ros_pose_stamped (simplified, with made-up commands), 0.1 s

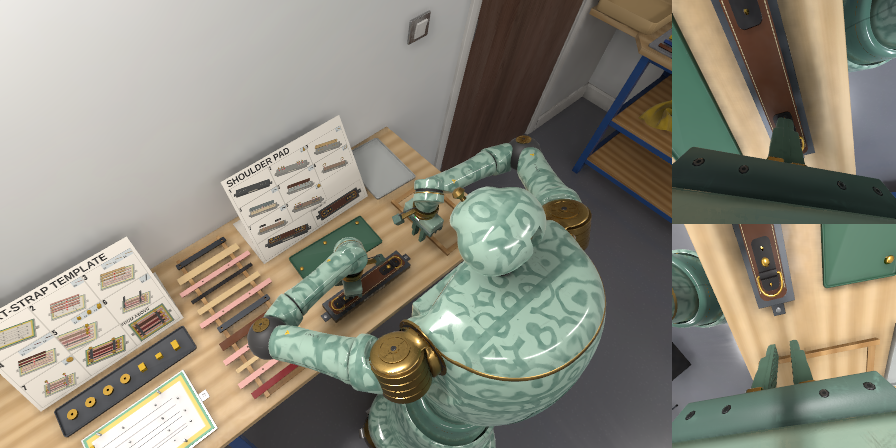R 363 -151 100, 0 0 -100, 100 -1 0, 18. L 365 110 51, -1 0 -100, -86 51 1, 0. Base. Camera -77 474 1277, 44 -32 -84, -62 -78 -3
right_pose: {position: {x: 0.3625, y: -0.1509, z: 0.1004}, orientation: {x: -0.712, y: -0.703, z: -0.003, w: 0.001}}
right_gripper: {position: 0.0180}
left_pose: {position: {x: 0.3646, y: 0.1096, z: 0.0513}, orientation: {x: 0.495, y: -0.869, z: -0.004, w: 0.003}}
left_gripper: {position: 0.0000}
base: {forward: 0.0000, left: 0.0000, turn_left: 0.000}

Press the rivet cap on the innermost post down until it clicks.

right_pose: {position: {x: 0.3626, y: -0.1509, z: 0.1004}, orientation: {x: -0.712, y: -0.703, z: -0.003, w: 0.001}}
left_pose: {position: {x: 0.3642, y: 0.1090, z: 0.0478}, orientation: {x: 0.495, y: -0.869, z: -0.004, w: 0.002}}
